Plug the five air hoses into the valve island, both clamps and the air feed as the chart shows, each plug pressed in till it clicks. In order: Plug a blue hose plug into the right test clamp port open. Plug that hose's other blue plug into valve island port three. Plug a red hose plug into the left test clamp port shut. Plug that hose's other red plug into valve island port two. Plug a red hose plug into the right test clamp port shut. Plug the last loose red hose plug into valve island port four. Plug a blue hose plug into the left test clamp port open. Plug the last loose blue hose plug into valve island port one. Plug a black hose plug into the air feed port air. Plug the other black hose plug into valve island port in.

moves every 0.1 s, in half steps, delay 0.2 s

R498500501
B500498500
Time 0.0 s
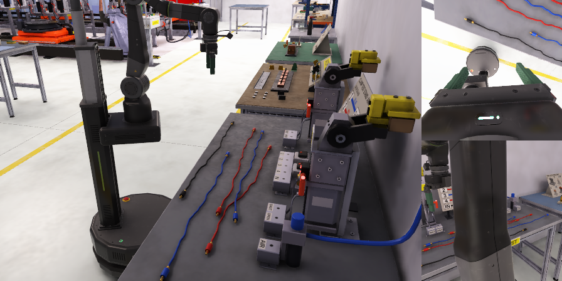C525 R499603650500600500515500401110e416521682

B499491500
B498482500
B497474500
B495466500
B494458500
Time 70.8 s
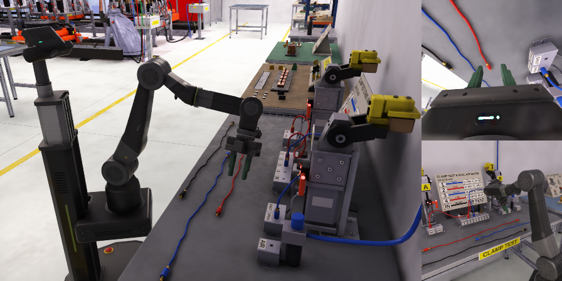C525 R520660505479590462587500451040e449583558

R457520455474480510500
R465518462477484508500
R472514470481486506500
R479508479489490504500
R487504489494496501500
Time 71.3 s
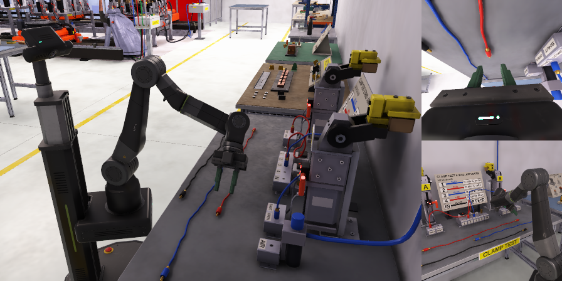C525 R509665492479576438595500468040e445581558

R493502495496498500500
hold
hold
hold
hold
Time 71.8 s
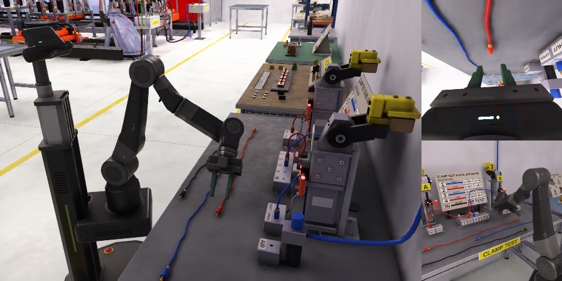C525 R506667489481571432596500473040e443581558

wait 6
R498522501500500500486
R498544501
R498552501
R498548501
R497532499
R497516499500500500500
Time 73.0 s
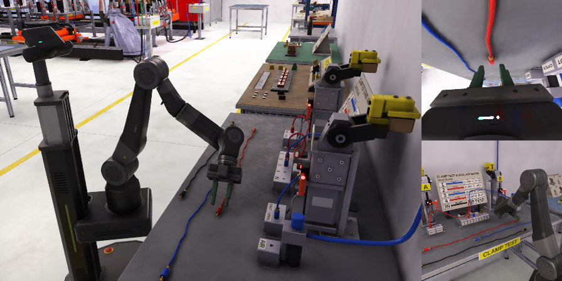C525 R506678489481571432596500473026e449583556

R498506501
hold
hold
R498498501500500500474
hold
hold
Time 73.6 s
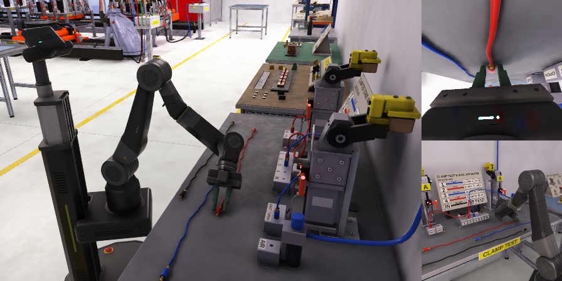C525 R506680489481571432596500473026e450583556

hold
hold
hold
R498472501506506499500
R500444500513510495500
R503426501520516491500
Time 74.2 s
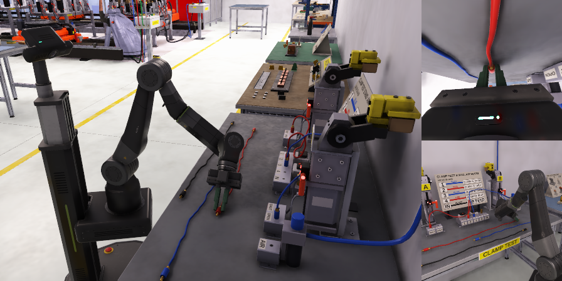C525 R506680489480571433596501472014e450583556

R504420500526522490500
R511430499526524490500
R515446498524526489500
R520460498523526487500
R521466497523526487500
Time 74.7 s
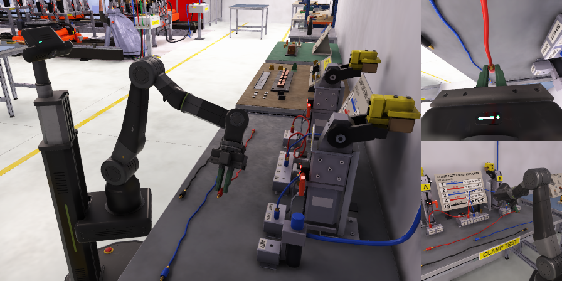C525 R508661488477585453589500455014e444581555

R521468497520528487500
R521468497519528485500
R521466500518528483500
R521468497518528483500
R521468497517528481500
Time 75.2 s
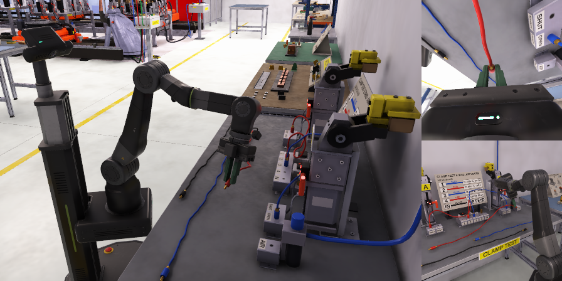C525 R514651487480595478575500434014e448584550

R521468497516528480500
R521466500515526478500
R521468500513526479500
R522468499513528479500
R523472496513528477500
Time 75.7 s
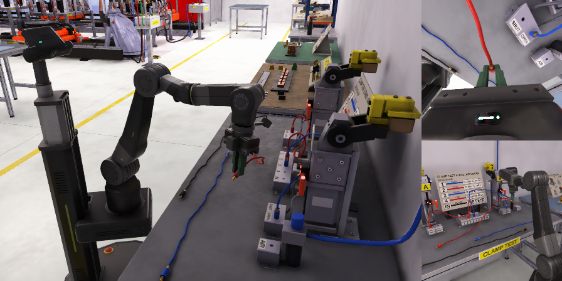C525 R521643486495600497555500416014e450585545

R523474496510526476500
R522476499509526475500
R524482498507528476500
R525486495507528476500
R527490494506526474500
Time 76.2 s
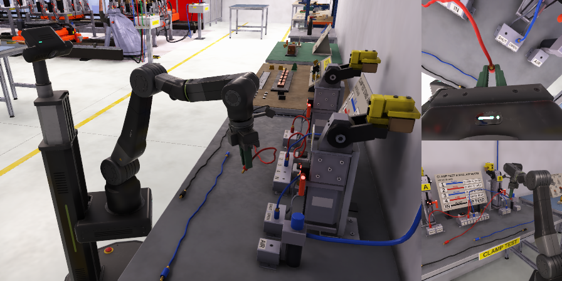C525 R528636485517598505531500405014e448585543

R527496494504526475500
R529504495502528474500
R531510494501528472500
R533520493499526473500
R536532491499526473500
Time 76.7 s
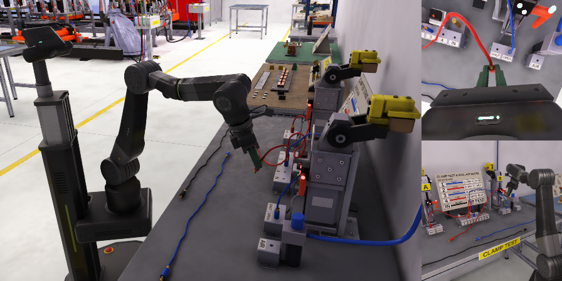C525 R537636483544590501502500400014e442582545

R539540492497526474500
R538544490495526475500
R536550491495526475500
R532554492495522478500
R524554494493516483500
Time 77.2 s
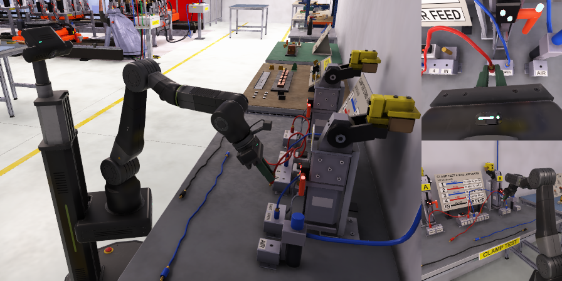C525 R547646480561579487480500402014e441581546

R514550497496510489500
R505538502
R499524503
R496512502
R496504502
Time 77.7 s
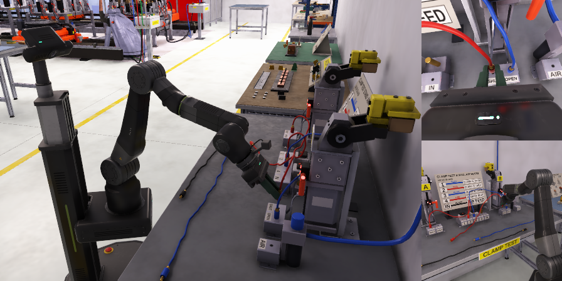C525 R552660479567571478469500405014e445583546

hold
R499498503
hold
hold
hold
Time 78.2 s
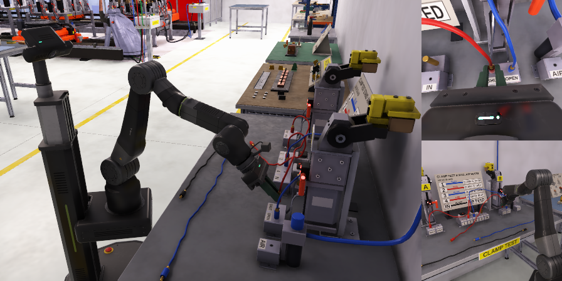C525 R552661479567571478469500405014e446583546

hold
hold
hold
hold
R498504501497502495500
R498512501498502492500
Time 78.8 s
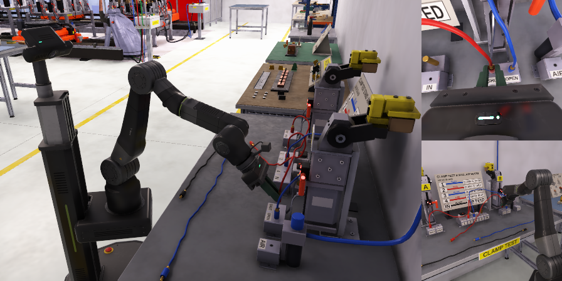C525 R552661479567571478469500405014e446583546

R499516503499500494500
R498516501
R496516502
R497518504
R499524503502500504500
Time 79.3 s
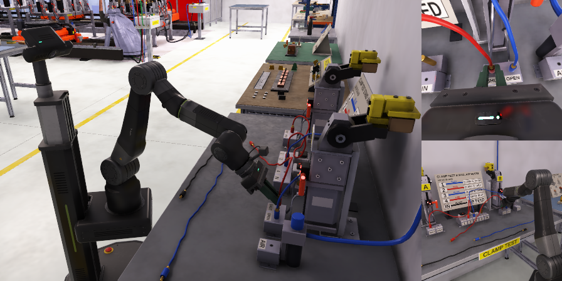C525 R552664479570568477469500405014e446583545

R499526503501500506500
R499530503502500508500
R499534503505500509500
R501528502
hold
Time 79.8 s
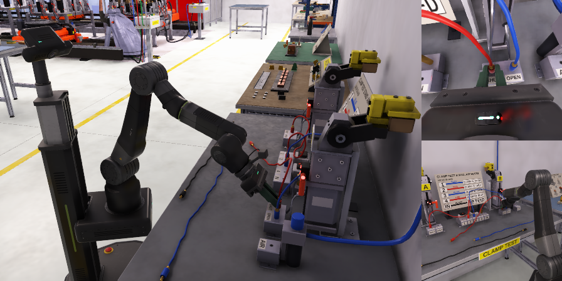C525 R552667479570568476468499405014e447584545

R499516503502498504500
R497504504501498502500
R497498504501500502500
R496494502500500500500
hold
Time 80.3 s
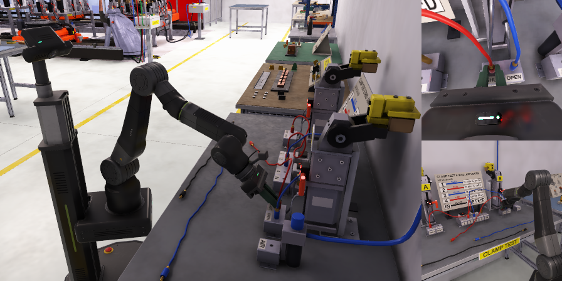C525 R552667479570568477469500405014e447584545

hold
hold
R497494504500500500513
hold
hold
hold
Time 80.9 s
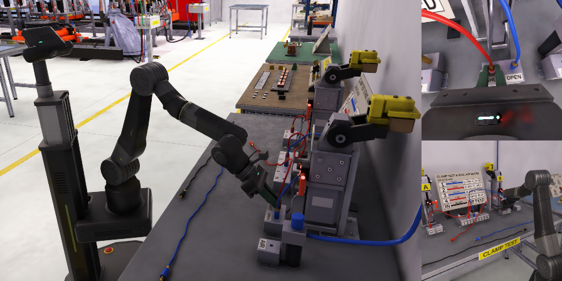C525 R552667479569568477469500405014e447584545

hold
R496498502
hold
hold
hold
R479480507501500506500
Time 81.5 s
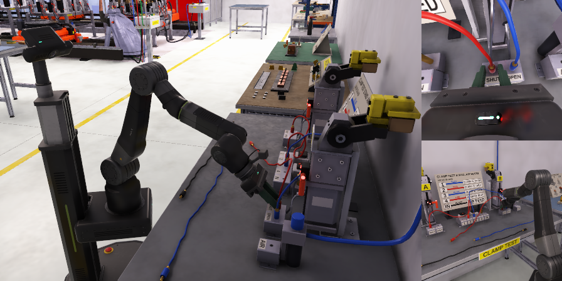C525 R552667479570568477469500405027e447584545

R458458519504500511513
R445444537506504519500
R447446557509508529500
R467462577512514530500
R488480591512520530500
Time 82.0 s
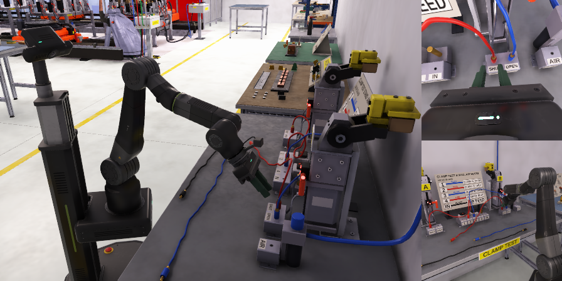C525 R543658485561576479467500406027e440580549

R502490599514522529500
R506494602514522529500
R506496602516522530500
R506496602517522527500
R505496600519522526500
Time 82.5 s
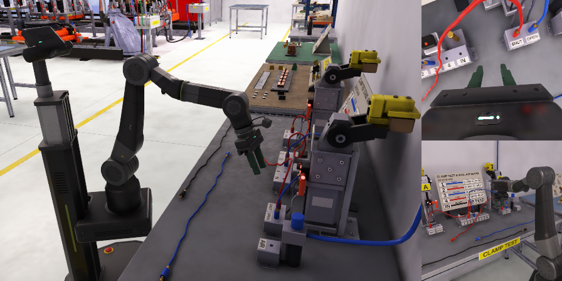C525 R541653510533592480450500413040e438579558

R503500601519522526500
R504502603521522525500
R504504603522522524500
R505508600524522523500
R505510600523522521500
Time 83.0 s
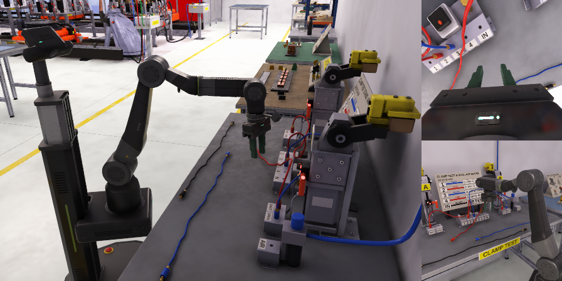C525 R543653540505600495431499428040e451583564

R504512603525522520500
R504512603527522520500
R505514600527522520500
R504518603528522519500
R504520603529522516500
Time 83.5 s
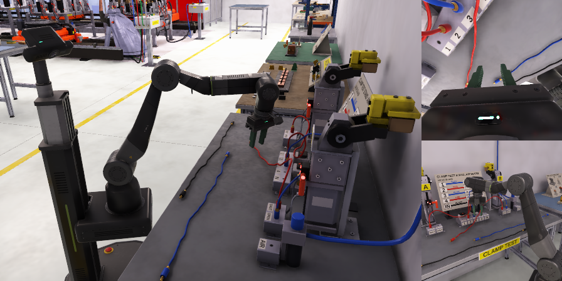C525 R544656565488598516419500442040e459587568

R505520600528522514500
R505520600530522513500
R503522601532522512500
R505522600532522512500
R506520597531522510500
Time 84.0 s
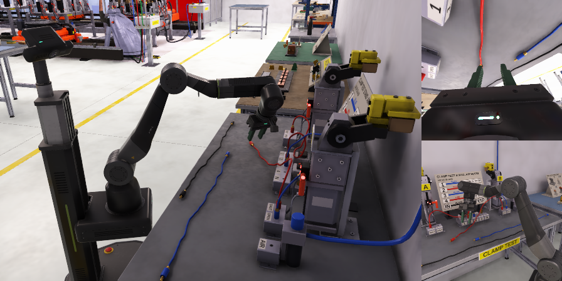C525 R545662595480586547408500462040e465591573

R503520585527520508500
R501516568522516506500
R502510545515510503500
R501506527510506501500
R501502513504504500500
